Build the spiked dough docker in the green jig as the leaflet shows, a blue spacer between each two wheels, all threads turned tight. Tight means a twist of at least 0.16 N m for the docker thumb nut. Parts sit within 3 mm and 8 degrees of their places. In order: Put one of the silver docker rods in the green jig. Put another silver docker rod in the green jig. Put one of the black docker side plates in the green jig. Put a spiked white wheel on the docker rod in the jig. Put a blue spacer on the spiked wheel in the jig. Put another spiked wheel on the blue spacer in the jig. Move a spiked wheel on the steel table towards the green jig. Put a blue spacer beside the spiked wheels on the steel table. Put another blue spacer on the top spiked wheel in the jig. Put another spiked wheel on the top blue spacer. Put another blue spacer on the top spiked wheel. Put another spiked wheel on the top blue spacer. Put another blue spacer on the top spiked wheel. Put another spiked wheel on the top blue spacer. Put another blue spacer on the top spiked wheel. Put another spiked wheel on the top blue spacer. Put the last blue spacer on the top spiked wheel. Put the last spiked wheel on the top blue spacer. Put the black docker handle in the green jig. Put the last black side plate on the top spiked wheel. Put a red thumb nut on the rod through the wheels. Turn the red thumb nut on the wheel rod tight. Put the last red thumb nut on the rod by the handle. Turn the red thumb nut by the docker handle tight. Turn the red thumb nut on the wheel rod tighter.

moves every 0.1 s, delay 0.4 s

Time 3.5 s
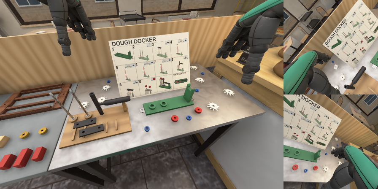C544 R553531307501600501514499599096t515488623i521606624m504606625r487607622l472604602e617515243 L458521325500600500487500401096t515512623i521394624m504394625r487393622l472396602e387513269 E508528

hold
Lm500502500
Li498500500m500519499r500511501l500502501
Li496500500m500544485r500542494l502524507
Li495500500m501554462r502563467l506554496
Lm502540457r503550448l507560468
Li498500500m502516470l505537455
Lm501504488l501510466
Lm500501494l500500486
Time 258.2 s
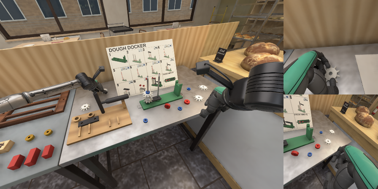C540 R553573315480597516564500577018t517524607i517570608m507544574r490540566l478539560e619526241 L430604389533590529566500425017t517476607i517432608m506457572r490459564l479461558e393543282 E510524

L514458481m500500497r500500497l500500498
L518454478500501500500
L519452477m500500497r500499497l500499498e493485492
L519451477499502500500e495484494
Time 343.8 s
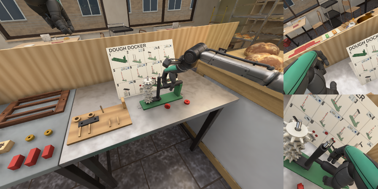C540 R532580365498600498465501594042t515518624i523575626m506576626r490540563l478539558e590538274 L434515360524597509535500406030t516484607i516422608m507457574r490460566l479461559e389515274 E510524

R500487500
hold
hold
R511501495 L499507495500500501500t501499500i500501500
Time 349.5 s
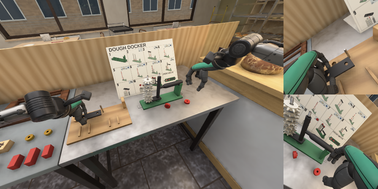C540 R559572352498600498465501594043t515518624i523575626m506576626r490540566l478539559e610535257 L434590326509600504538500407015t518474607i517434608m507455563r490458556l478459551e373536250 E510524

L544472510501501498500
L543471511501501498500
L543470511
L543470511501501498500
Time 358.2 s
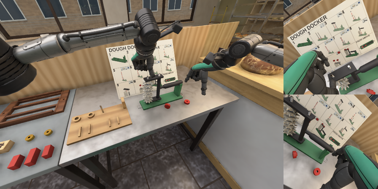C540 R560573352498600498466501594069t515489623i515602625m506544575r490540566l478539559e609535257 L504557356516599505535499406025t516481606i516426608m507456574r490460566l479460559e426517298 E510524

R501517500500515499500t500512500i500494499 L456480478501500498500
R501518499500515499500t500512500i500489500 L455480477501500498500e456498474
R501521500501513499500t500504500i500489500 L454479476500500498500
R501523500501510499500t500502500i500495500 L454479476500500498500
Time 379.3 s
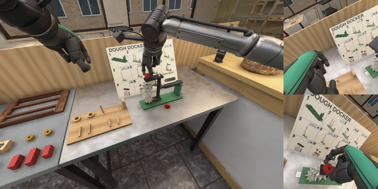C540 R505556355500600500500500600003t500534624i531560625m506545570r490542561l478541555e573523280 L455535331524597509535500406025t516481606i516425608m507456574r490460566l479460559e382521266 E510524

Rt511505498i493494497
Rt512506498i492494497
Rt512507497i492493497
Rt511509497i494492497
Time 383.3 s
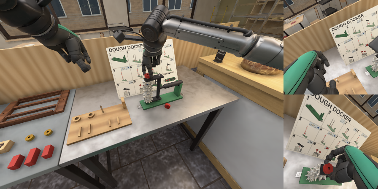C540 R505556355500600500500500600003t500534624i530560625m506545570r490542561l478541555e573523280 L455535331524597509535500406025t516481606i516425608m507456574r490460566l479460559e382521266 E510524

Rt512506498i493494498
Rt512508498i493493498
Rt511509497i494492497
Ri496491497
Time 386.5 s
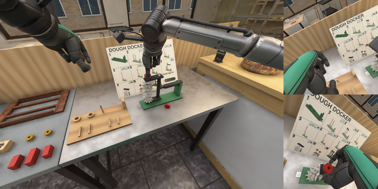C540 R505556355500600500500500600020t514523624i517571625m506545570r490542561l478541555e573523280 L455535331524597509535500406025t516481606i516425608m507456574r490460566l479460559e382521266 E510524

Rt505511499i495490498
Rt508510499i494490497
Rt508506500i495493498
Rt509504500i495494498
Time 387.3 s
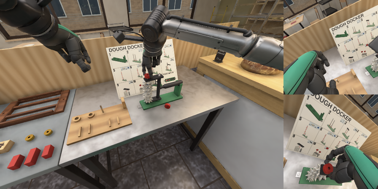C540 R505556355500600500500500600005t501534624i529561625m506545570r490542561l478541555e573523280 L455535331524597509535500406025t516481606i516425608m507456574r490460566l479460559e382521266 E510524

Rt511508498i493493498
R500499499t510510498i494492498
Rt508510497
Rt504499500i498501500
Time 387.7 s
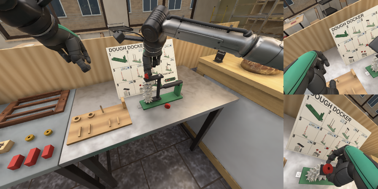C540 R505556355500600500500500600012t509528624i522565625m506545570r490542561l478541555e573523280 L455535331524597509535500406025t516481606i516425608m507456574r490460566l479460559e382521266 E510524

Rt502496500i499504500
Rt500495500i499504500
Rt494497500i504503500
Rt487501500i512499500
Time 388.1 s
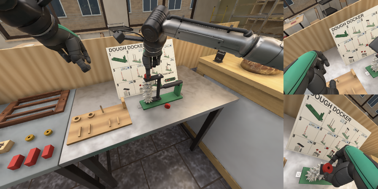C540 R505556355500600500500500600014t516527624i515567625m506545570r490542561l478541555e573523280 L455535331524597509535500406025t516481606i516425608m507456574r490460566l479460559e382521266 E510524

Rt483506500i517494500
Rt485508499i514492499
Rt494509499i505492499
Rt503510499i497491498
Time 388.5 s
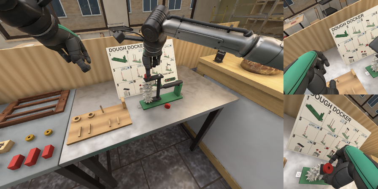C540 R505556355500600500500500600020t511523624i520571625m506545570r490542561l478541555e573523280 L455535331524597509535500406025t516481606i516425608m507456574r490460566l479460559e382521266 E510524

Rt508511499i493489498
Rt509506500i495492498
Ri495494498
Rt509504500i495494498
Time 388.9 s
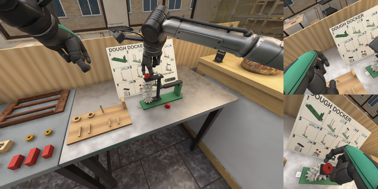C540 R505556355500600500500500600005t499533624i531561624m506545570r490542561l478541555e573523280 L455535331524597509535500406025t516481606i516425608m507456574r490460566l479460559e382521266 E510524

Rt510505499i494494498
Rt511505498i493494497
Rt512506498i492494497
Rt512508497i492493497
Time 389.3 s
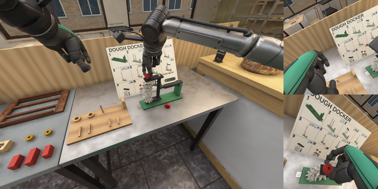C540 R505556355500600500500500600006t502533624i528561625m506545570r490542561l478541555e573523280 L455535331524597509535500406025t516481606i516425608m507456574r490460566l479460559e382521266 E510524

Rt511509497i494492497
Rt509510497i496491498
Rt505500499i498501500
Rt503497500i499504500
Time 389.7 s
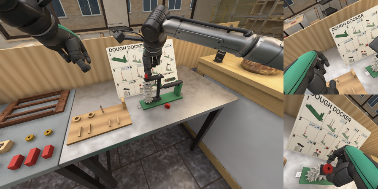C540 R505556355500600500500500600013t510527624i520565625m506545570r490542561l478541555e573523280 L455535331524597509535500406025t516481606i516425608m507456574r490460566l479460559e382521266 E510524

Rt501496500i499505500
Rt497497500i502503500
R500500500t490499500i509500500
Rt484504500i515496500
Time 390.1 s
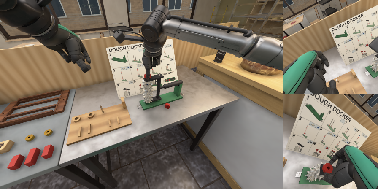C540 R505556355500600500500500600016t517525624i515568625m506545570r490542561l478541555e573523280 L455535331524597509535500406025t516481606i516425608m507456574r490460566l479460559e382521266 E510524

Rt483508500i515493500
Rt490509500i508492500
Rt500510500i501491499
Rt507511499i495490498
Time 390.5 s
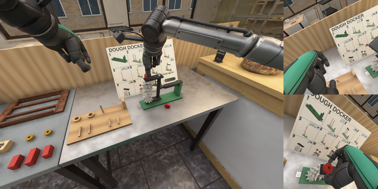C540 R505556355500600500500500600019t507524624i524570625m506545570r490542561l478541555e573523280 L455535331524597509535500406025t516481606i516425608m507456574r490460566l479460559e382521266 E510524

Rt508510499i494490497
Rt508505500i495493498
Rt509504500i495494498
Rt510504499i494494498
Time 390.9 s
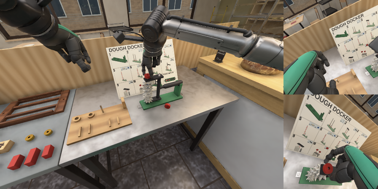C540 R505556355500600500500500600003t500534624i531560625m506545570r490542561l478541555e573523280 L455535331524597509535500406025t516481606i516425608m507456574r490460566l479460559e382521266 E510524

Rt511504498i493494497
Rt512505498i492494497
Rt512507498i492494497
Rt511509497i493493497
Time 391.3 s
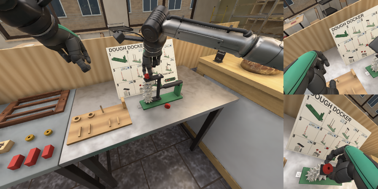C540 R505556355500600500500500600006t502532624i528562625m506545570r490542561l478541555e573523280 L455535331524597509535500406025t516481606i516425608m507456574r490460566l479460559e382521266 E510524

Rt510510497i495491498
Ri498491498
Rt503498500i498502500
Rt501495500i499505500
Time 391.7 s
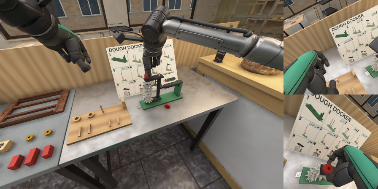C540 R505556355500600500500500600013t512528624i518566625m506545570r490542561l478541555e573523280 L455535331524597509535500406025t516481606i516425608m507456574r490460566l479460559e382521266 E510524

Rt500495500
Rt493498500i506502500
Rt486502500i513497500
Rt482507500i516493500
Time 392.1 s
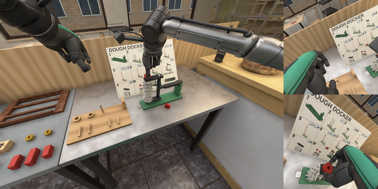C540 R505556355500600500500500600017t517525624i515569625m506545570r490542561l478541555e573523280 L455535331524597509535500406025t516481606i516425608m507456574r490460566l479460559e382521266 E510524

Rt488509499i512492499
Rt496509499i504492499
Rt505510499i497491498
Rt508510500i494490498
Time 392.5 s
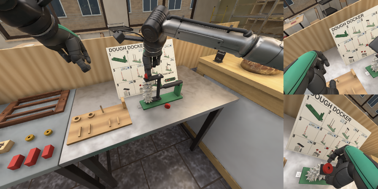C540 R505556355500600500500500600016t503525624i527568626m506545570r490542561l478541555e573523280 L455535331524597509535500406025t516481606i516425608m507456574r490460566l479460559e382521266 E510524

Rt508506500
Rt508505500i495493498
Rt509504499i494494498
Rt510504499i493495498
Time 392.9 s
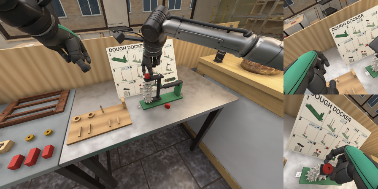C540 R505556355500600500500500600003t500534624i531560625m506545570r490542561l478541555e573523280 L455535331524597509535500406025t516481606i516425608m507456574r490460566l479460559e382521266 E510524

Rt511505498i492495497
Rt512506498i492494497
Rt512508497i493493497
Rt511509497i494492497
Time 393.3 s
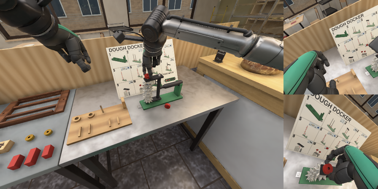C540 R505556355500600500500500600008t503531624i527562625m506545570r490542561l478541555e573523280 L455535331524597509535500406025t516481606i516425608m507456574r490460566l479460559e382521266 E510524

Rt509510497i497491498
Rt504500500i498501500
Rt502497500i499504500
Rt501496500i499505500
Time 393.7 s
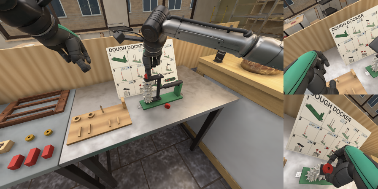C540 R505556355500600500500500600014t513527624i517566625m506545570r490542561l478541555e573523280 L455535331524597509535500406025t516481606i516425608m507456574r490460566l479460559e382521266 E510524

R500500499t496497500i503503500
Rt488500500i510500500
Rt482505500i515495500
Rt484508500i515492500
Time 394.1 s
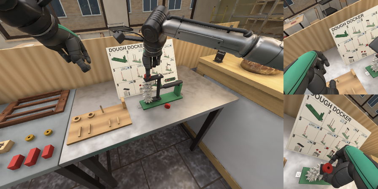C540 R505556355500600500500500600018t517524624i515570625m506545570r490542561l478541555e573523280 L455535331524597509535500406025t516481606i516425608m507456574r490460566l479460559e382521266 E510524

Rt492509500i507491500
Rt502510499i499491498
Rt508511499i494490498
Rt509506500i494492498
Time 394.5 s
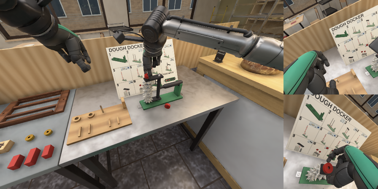C540 R505556355500600500500500600014t500527624i530567625m506545570r490542561l478541555e573523280 L455535331524597509535500406025t516481606i516425608m507456574r490460566l479460559e382521266 E510524

Rt508504500
Rt509504500i495494498
Rt510505498i494494497
Rt511505498i493494497
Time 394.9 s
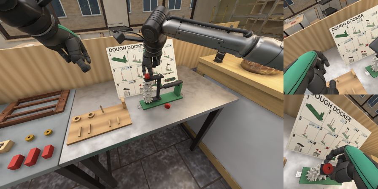C540 R505556355500600500500500600003t500535624i530561625m506545570r490542561l478541555e573523280 L455535331524597509535500406025t516481606i516425608m507456574r490460566l479460559e382521266 E510524

Rt511506498i492494497
Rt511507498i492493498
Rt511509497i493492497
Rt510510497
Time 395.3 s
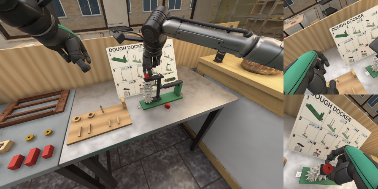C540 R505556355500600500500500600009t505530624i526563625m506545570r490542561l478541555e573523280 L455535331524597509535500406025t516481606i516425608m507456574r490460566l479460559e382521266 E510524

Rt505500500i497501500
Rt503498499i499503500
Rt502496499i499505500
Rt499496500i501503500
